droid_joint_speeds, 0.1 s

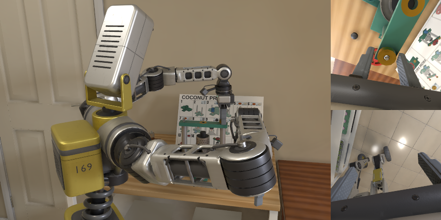R joints 132 69 -122 128 -74 87 -121, 330 -270 215, 0 0 -100, -7 -100 0, 110. L joints 105 22 -105 51 106 -91 -3, 592 205 233, 1 0 -100, 49 87 1, 42. Torso joints 463. Base. Camera -223 -931 720, 41 86 -30, 90 -44 -3

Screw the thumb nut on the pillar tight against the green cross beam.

[0.00, 0.02, 0.00, 0.00, 0.00, 0.00, -0.01, 0.00, 0.01, -0.02, -0.01, 0.04, -0.05, 0.01, 0.46, 0.82, 0.000, 0.000, 0.000, 0.00]
